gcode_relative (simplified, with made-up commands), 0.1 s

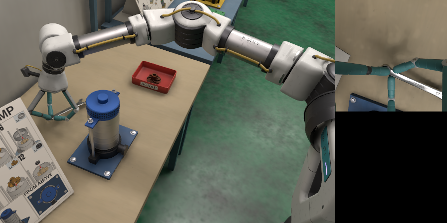R 791 -120 799, 7 20 -98, -35 -91 -21, 9, tips 0 -9 164, 11 5 167, -10 6 167. Base. Camera 328 430 1573, 12 -69 -71, -95 -29 12

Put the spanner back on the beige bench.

G91 G1 X0.0 Y0.1 Z-7.5 A-0.2 B-0.1 C-0.2 S0.0
M100 (thumb) 0.0 1.1 -0.6
